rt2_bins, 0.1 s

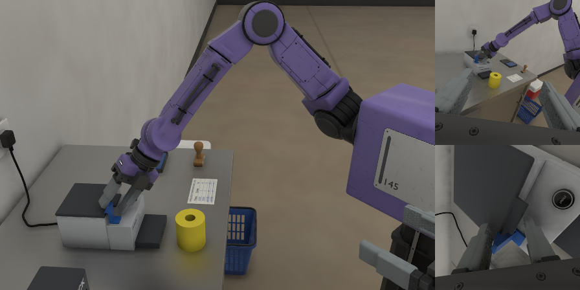R 553 -520 1011, 58 -20 -79, -78 11 -61, 46. L 428 86 1243, -4 -100 -7, -100 4 7, 94. Camera 901 277 1639, -56 -66 -49, -76 65 -1

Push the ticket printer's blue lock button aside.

0 127 128 128 122 130 139 135 128 128 128 128 128 128 0
